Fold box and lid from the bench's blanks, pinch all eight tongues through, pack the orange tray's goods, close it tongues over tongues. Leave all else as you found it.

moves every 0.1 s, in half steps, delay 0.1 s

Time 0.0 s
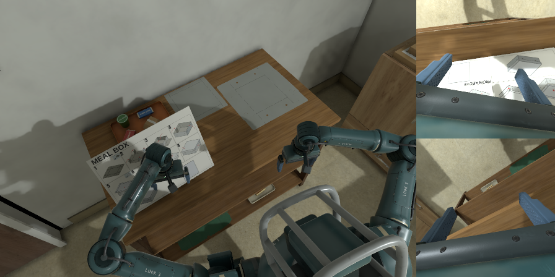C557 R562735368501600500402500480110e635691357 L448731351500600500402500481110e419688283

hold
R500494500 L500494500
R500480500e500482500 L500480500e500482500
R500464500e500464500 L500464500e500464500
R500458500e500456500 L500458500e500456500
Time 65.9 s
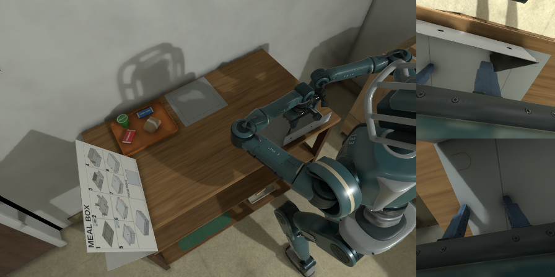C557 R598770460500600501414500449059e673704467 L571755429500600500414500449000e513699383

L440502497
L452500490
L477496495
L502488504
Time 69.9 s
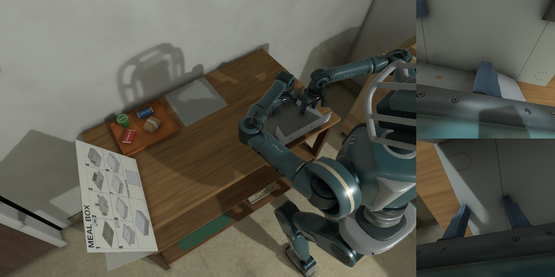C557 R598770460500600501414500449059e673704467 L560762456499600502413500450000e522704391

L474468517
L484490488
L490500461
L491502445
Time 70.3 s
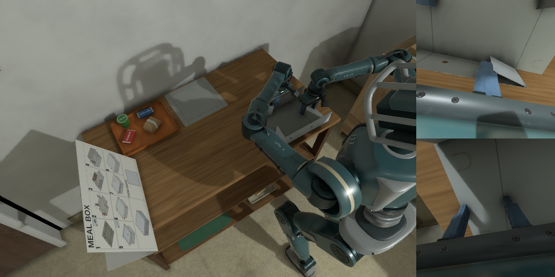C557 R598770460500600501414500449059e673704467 L557756458500600500413501451000e523701392

L479502437
L468506440
L464506450499500501500
L466502463
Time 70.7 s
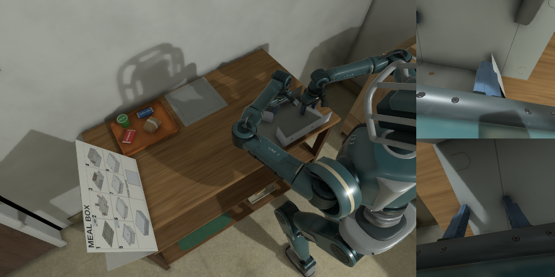C557 R598770460500600501414500449059e673704467 L553756446500600501413501450000e514701383

L484496482
R504502501500500500460 L503486500499500499540
R504464501500500500460 L510464507500500500540
R501418501500500500460 L501448499499500501540
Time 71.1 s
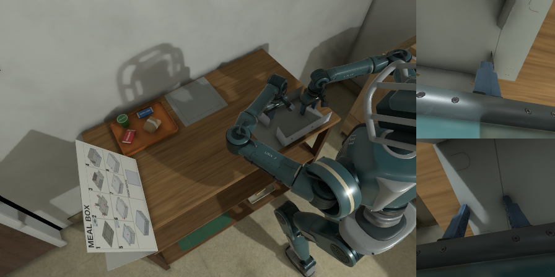C557 R598770460500600500414500449059e673704467 L550755442500600501413500451000e510701379

R499388499500500500460 L486458474499500501540
R499392504500500500460 L470482450500500500540
R490428537499500499500 L462504441500500500535
R480466571496502499500e479482499 L464518445499500499500
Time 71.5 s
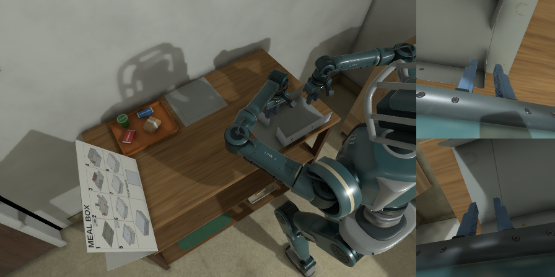C557 R599750461500600501414500449023e674696467 L547747437500600500413500451034e507697375

R476494590494502497500 L477548465
R477502593496500496500 L492578488
R475512591497500497500 L499592499
R478516586499500499500 L499588501
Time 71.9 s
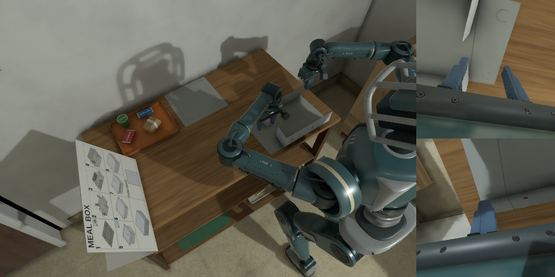C557 R594746477502600497413500450000e667694466 L542756429500600500413500451060e502702367

R486514553499500499500 L500566500
R495506520 L500540500
L500516500
L500510500
